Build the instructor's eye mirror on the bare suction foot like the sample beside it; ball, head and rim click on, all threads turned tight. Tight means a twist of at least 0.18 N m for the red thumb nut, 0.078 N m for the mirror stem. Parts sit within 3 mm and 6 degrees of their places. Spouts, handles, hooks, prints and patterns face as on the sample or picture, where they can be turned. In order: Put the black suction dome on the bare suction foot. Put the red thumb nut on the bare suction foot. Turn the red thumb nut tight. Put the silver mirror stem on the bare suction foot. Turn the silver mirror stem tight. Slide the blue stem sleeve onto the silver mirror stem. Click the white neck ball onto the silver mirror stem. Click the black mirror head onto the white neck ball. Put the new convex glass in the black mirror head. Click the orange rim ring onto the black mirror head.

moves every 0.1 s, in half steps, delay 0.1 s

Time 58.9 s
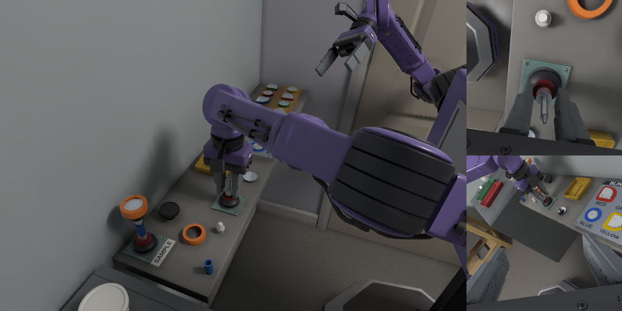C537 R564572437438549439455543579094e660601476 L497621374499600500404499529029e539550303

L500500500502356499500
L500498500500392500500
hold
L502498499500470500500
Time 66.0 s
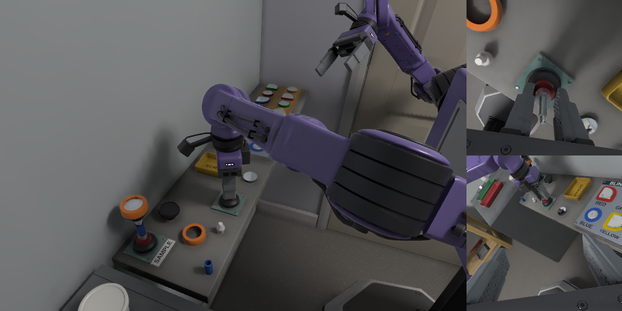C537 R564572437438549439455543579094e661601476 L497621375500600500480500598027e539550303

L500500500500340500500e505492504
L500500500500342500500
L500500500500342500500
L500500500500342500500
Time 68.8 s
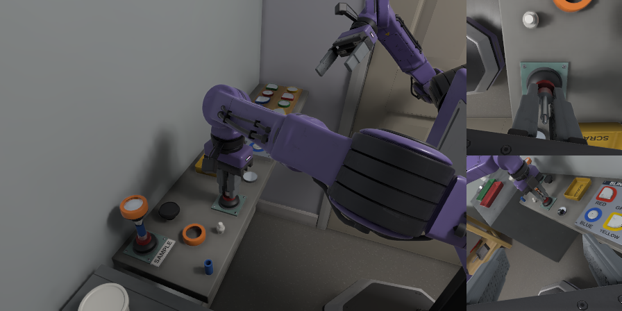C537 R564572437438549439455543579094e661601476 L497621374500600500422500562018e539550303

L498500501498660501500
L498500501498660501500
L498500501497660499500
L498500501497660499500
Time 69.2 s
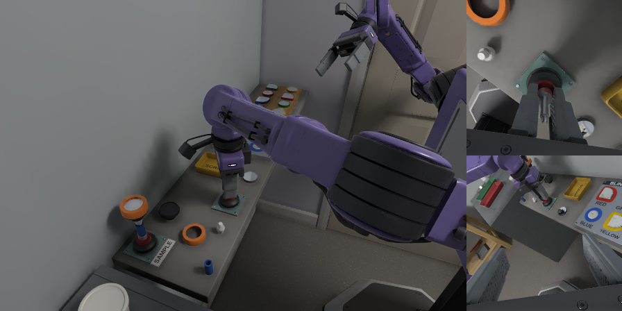C537 R564572437438549439455542579094e660601476 L497621374499600500492500600018e538550303

L498500501498658501500
L498500501500658500500
L498500501500658500500
L499500503500660500500
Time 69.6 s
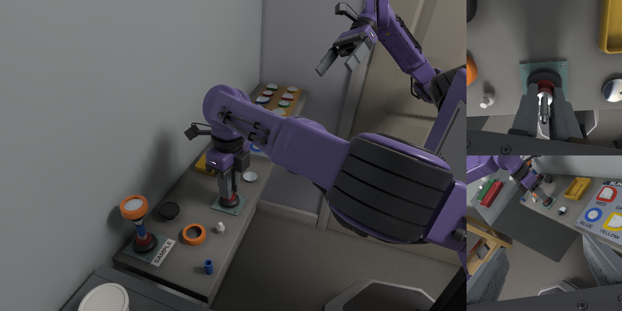C537 R564572437438549439455543579094e660601476 L497621374500600500568500574018e538551303

L499500503500660500500
L499500503500660500500
L499500503500660500500
L499500503500660500500
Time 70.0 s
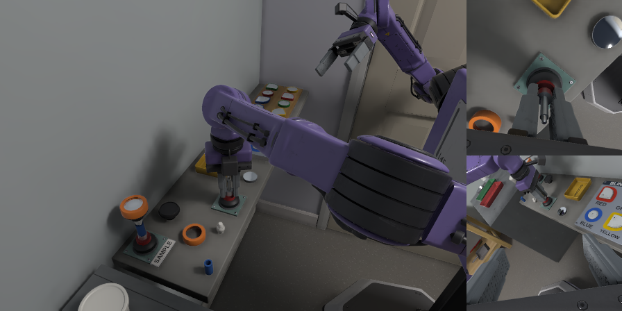C537 R564572437438549439455543579094e660601476 L497621374500600500600500490018e538551302

L499500503498660501500
L499500503498658501500
L501500502498658501500
L502500503500658500500
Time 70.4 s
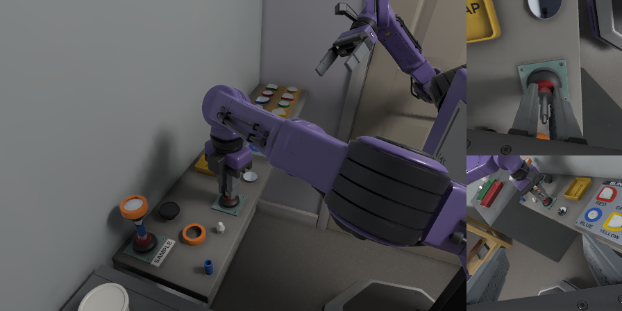C537 R564572437438549439455543579094e661601476 L497621374499600500561500420018e538552302

L502500503499660498500
L501500502499660498500
L501500502499652498510e503494508
L501500502497614499509
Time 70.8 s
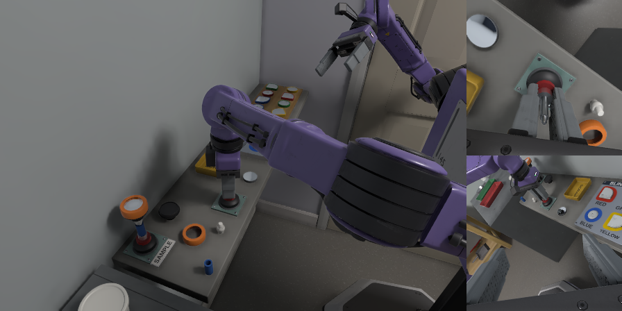C537 R564572437438549439456543579094e661601476 L497621374499600500493500400018e538552302

hold
L500500500498530501500
hold
hold
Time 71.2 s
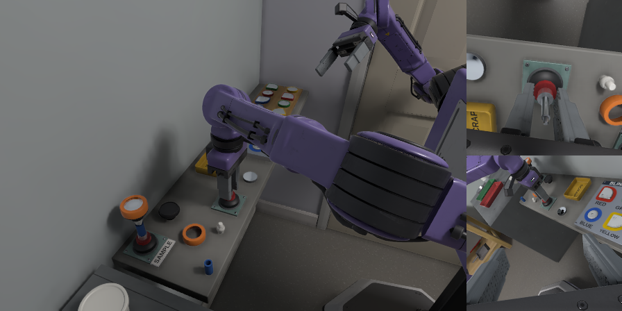C537 R564572437438549439456543579094e661601476 L497621375499600500455499410027e538551303

hold
hold
L502500499502454499500
L502500499502410499500
L500500500502368499500
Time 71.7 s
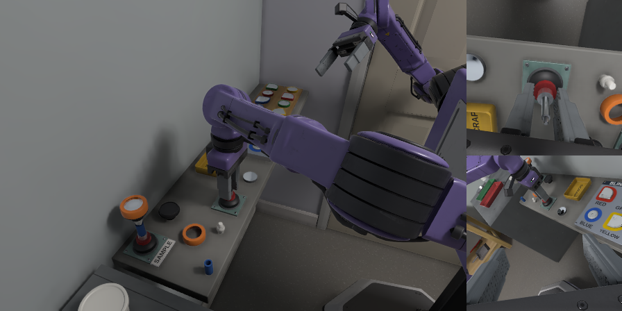C537 R564572437438549439455543579094e661601476 L497621375499600500457499410027e538551303

L500500500500352500500
L500500500500344500500
L500500500500342500500
L500498500501340502500
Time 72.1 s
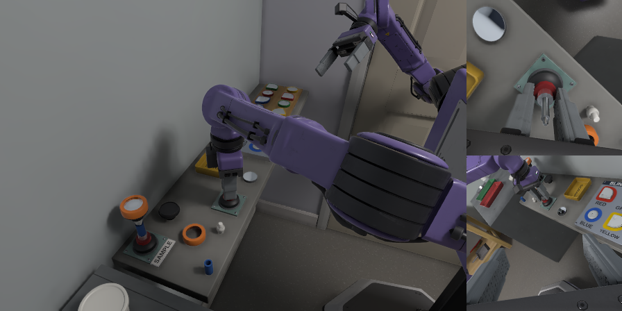C537 R564572437438549439455543579094e660601476 L497621375500600500526500403027e538551303

L500498500501340502500
L500500500501340502500
L500500500501342502500
L500500500503342501500
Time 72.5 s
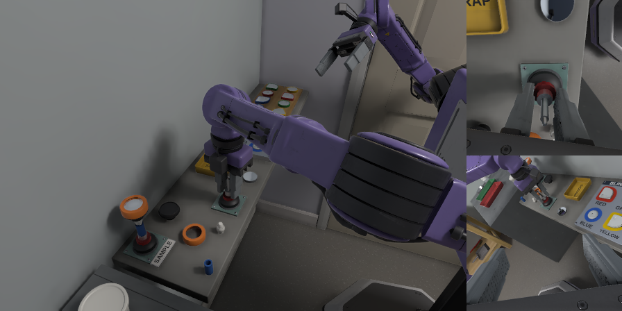C537 R564572437438549439455543579094e660601476 L497621375500600500588500453027e538551303

L500500500502342499500
L499500498502340499500
L501500497500340500500
L502500499500340500500
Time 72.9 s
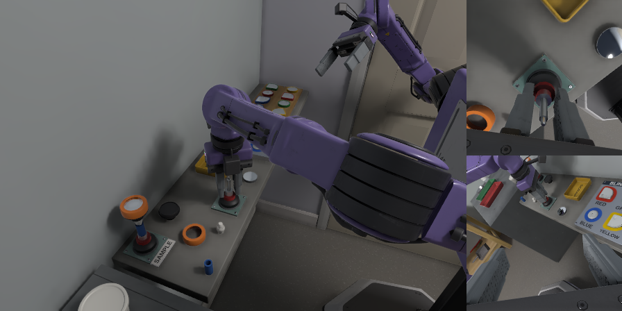C537 R564572437438549439455543579094e660601476 L497621375500600500594500533027e538551303

L500500500500342500500e504492502
L500500500501342502500
L500500500501342502500
L500498500500340500500
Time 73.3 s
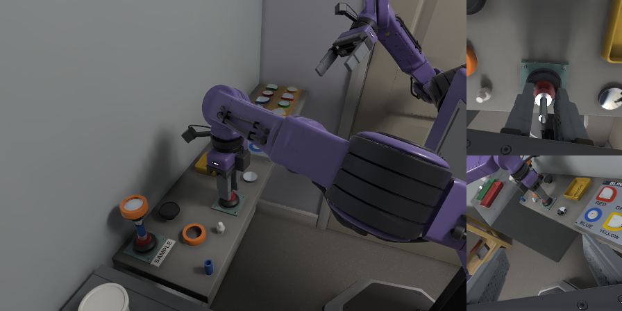C537 R564572437438549439455543579094e661601476 L497621374500600500531500595027e539550303

L500500500500340500500
L500500500500340500500
L500500500500340500500
L500500500501340502500
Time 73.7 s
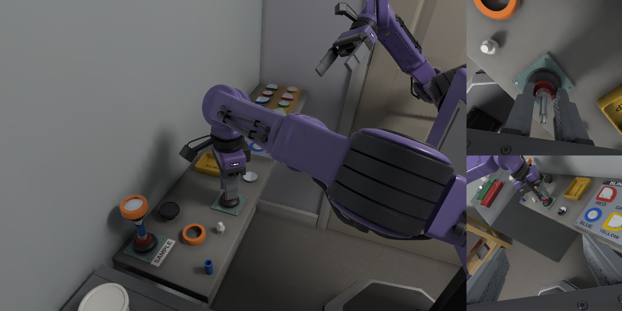C537 R564572437438549439455543579094e661601476 L497621375500600500451500587027e539550303

L500500500501340502500
L500500500501342502500
L500500500502342499500
L500500500502342499500
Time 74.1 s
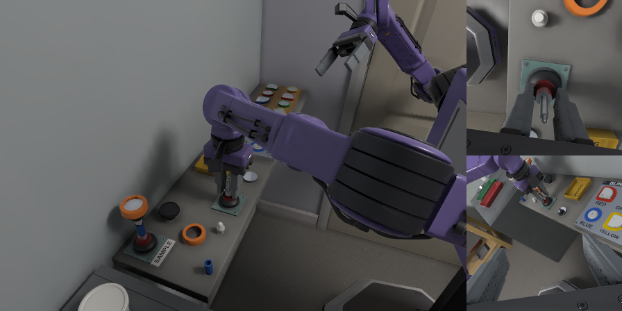C537 R564572437438549439455543579094e661601476 L497621375499600500406499533027e539550303

L500500500502348499500e504494502
L502500499500386500500
hold
L502498499500470500500
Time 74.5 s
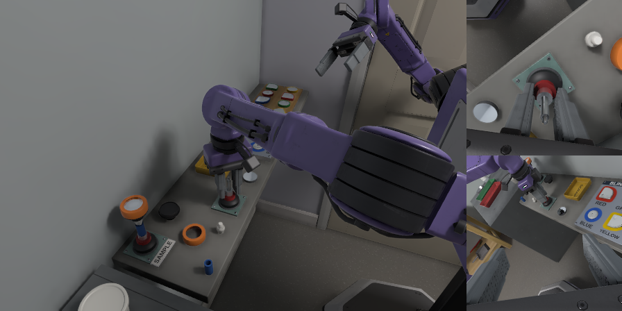C537 R564572437438549439455543579094e661601476 L497621375500600500410500457027e539549304

L500500500500490500487
hold
hold
L500500500500500500493
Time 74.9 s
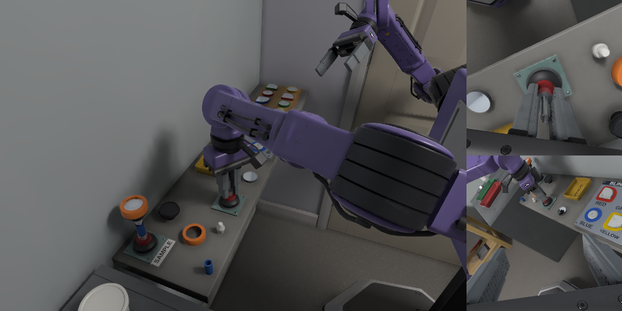C537 R564572437438549439455543579094e660601476 L497621374499600500416499446018e539549304

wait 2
L500500500500546500504
L500500500500590500500
L500500500500632500500
L500500500500648500500
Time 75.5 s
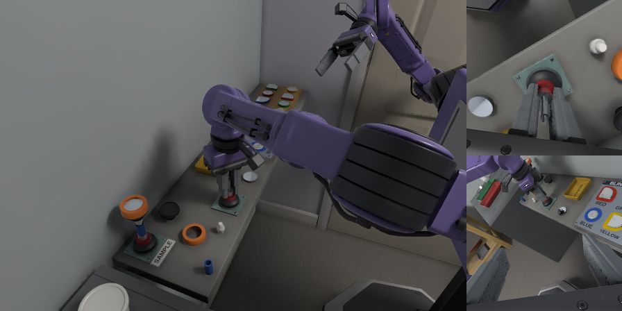C537 R564572437438549439455543579094e660601476 L497621374499600500409499459018e539549304

L500500500500656500500
L500500500500658500500
L500500500498660501500
L500500500498660501500
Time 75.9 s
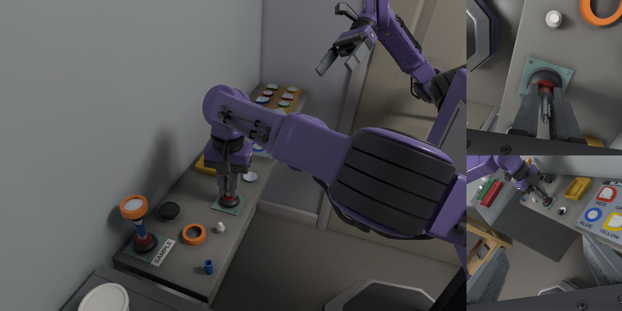C537 R564572437438549439455543579094e661601476 L497621374500600500406500535018e539550303

L500500500498660501500
L498500501497658499500
L498500501497658499500
L498500501498658501500
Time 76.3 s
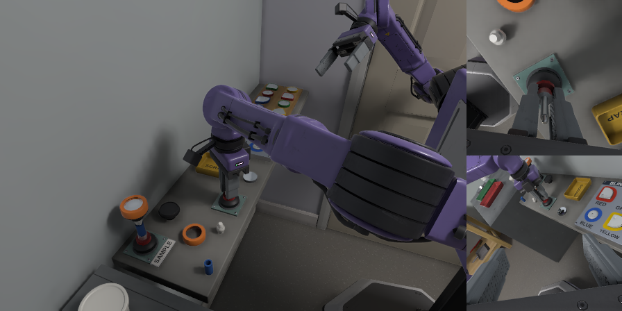C537 R564572437438549439455543579094e660601476 L497621374500600500462500593018e539550303

L498500501500660500500
L498500501500660500500
L498500501500660500500
L498500501500660500500
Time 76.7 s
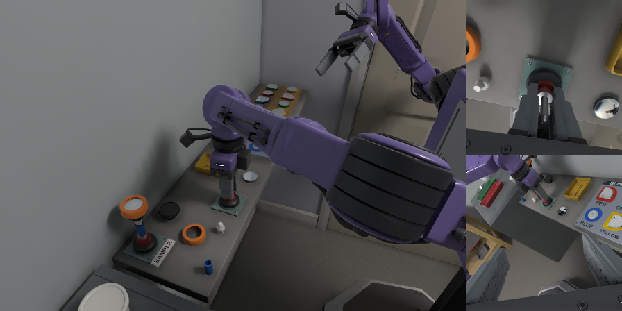C537 R564572437438549439455542579094e660601476 L497621374500600500542500591018e538551303

L499500503498660501500
L499500503498660501500
L499500503498658501500
L499500503498658501500
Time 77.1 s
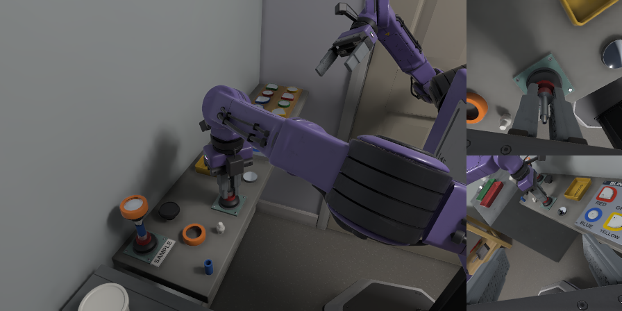C537 R564572437438549439455543579094e660601476 L497621374500600500595500530018e538551302

L499500503500658500500
L499500503500660500500
L499500503500660500500
L499500503500660500500
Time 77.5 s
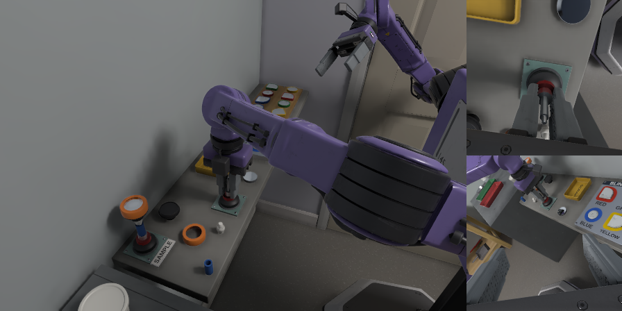C537 R564572437438549439455543579094e660601476 L497621374500600500587500451018e538552302

L502500503500660500500
L501500502500660500500
L501500502500660500500
L501500502498652501500
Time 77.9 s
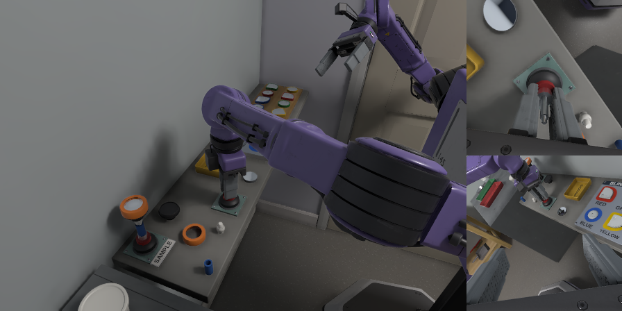C537 R564572437438549439456543579094e661601476 L497621374500600500513500401018e538552302

L501500502498614501500
hold
hold
hold
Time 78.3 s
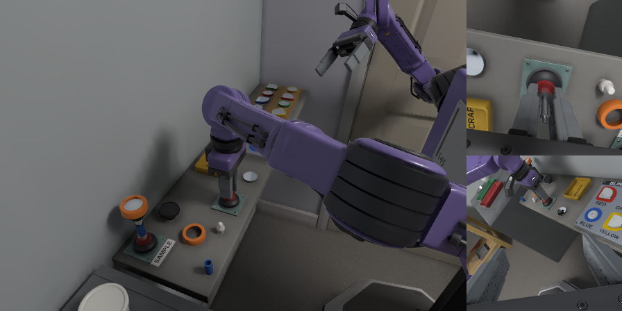C537 R564572437438549439456543579094e661601476 L497621374500600500457500410018e538552302

hold
hold
L501500502500500500510
L501500502500500500509
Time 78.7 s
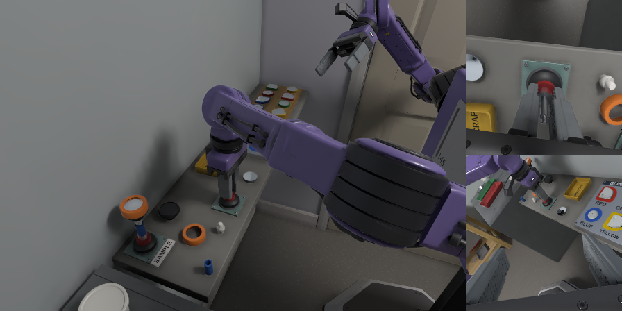C537 R564572437438549439455543579094e660601476 L497621374500600500455500411018e538552302

hold
hold
L499500498500492500500e503492505
L499500498500454500500e503492505
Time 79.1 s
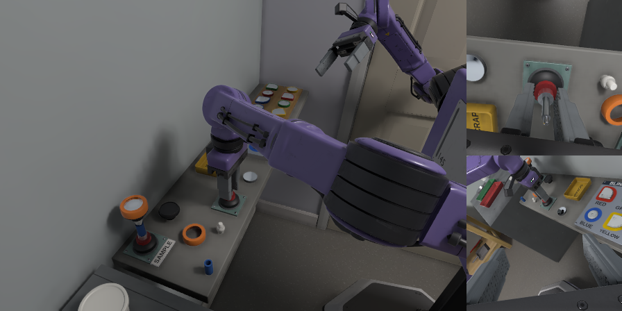C537 R564572437438549439455543579094e661601476 L497622375500600500455500411027e538552302

L500498500500410500500
L502500499500372500500
L502500499500352500500
L502500499500346500500
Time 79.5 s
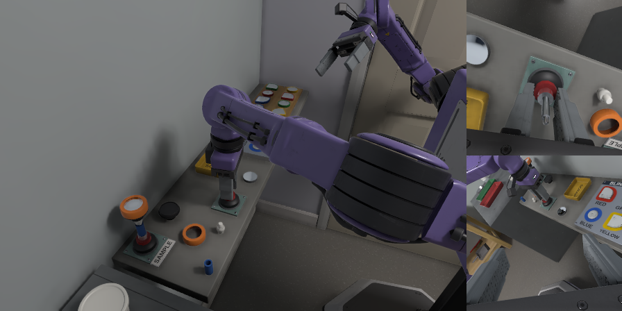C537 R564572437438549439455543579094e660601476 L497621375499600500487500401027e538551303

L500500500500342500500
L500498500502342499500
L500500500503340501500
L500500500503340501500
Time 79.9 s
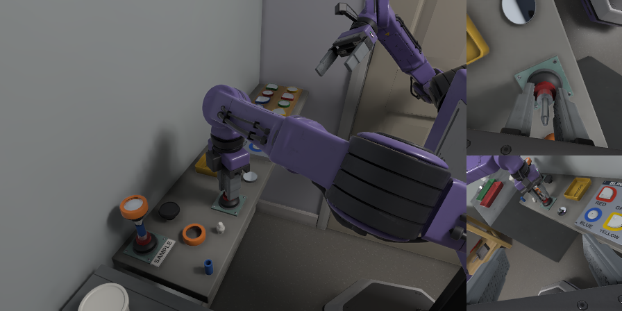C537 R564572437438549439455543579094e660601476 L497621375500600500570500428027e538551303

L500500500501340502500
L500500500500340500500
L500500500500342500500
L499500498500342500500
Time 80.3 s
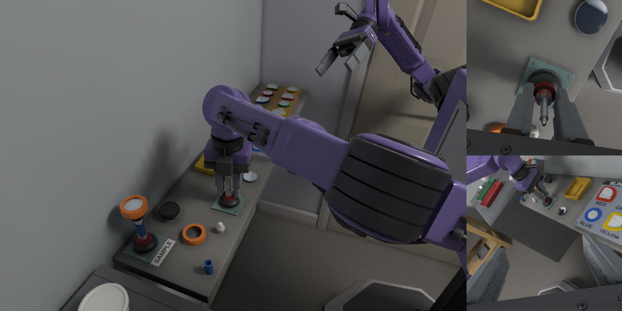C537 R564572437438549439455543579094e660601476 L497621375500600500600500503027e538551303

L499500498500342500500
L499500498501340502500
L500500500501340502500e503492501
L500500500501340502500
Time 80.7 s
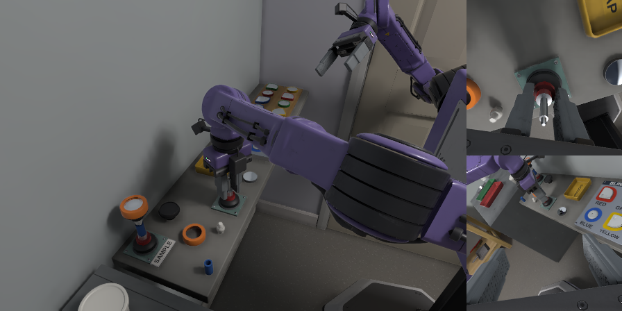C537 R564572437438549439455543579094e660601476 L497621374500600500573500568027e538551303

L502498499502342499500
L502498499502342499500
L500500500500342500500
L500500500500340500500
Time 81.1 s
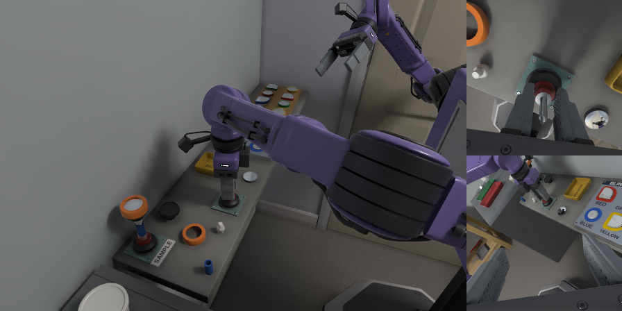C537 R564572437438549439455543579094e661601476 L497621374500600500490500600027e539550303

L500500500500340500500
L500500500501340502500
L500500500501340502500
L500500500500342500500
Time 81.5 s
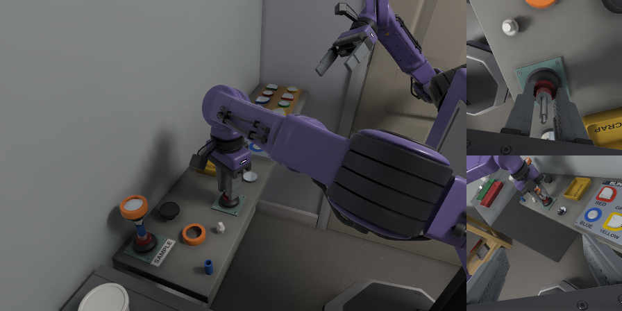C537 R564572437438549439455543579094e661601476 L497621374500600500427500568027e539550303

L500500500500342500500e504492507
L500500500502342499500
L500500500500348500500
L500500500500386500500
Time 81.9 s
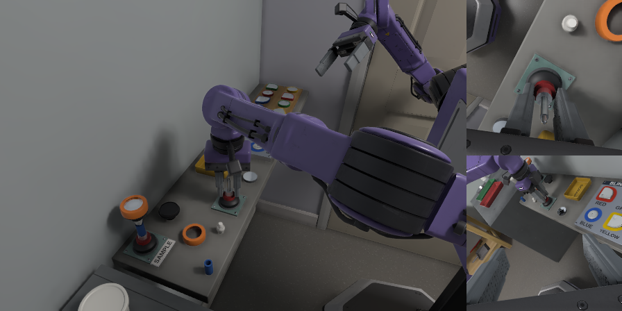C537 R564572437438549439455543579094e661601476 L497622374500600500400500493027e539550304

L502500499500430500500
hold
L500500500500488500482
hold
